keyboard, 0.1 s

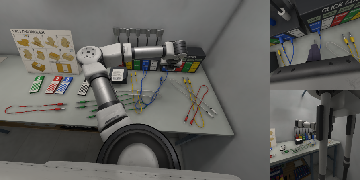R 207 452 510, 8 87 49, 99 -1 -14, 0. Base. Head 4 54. Camera 579, 0 81 59, 100 0 0

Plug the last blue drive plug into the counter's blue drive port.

> a3 f7 s1 e2 z24
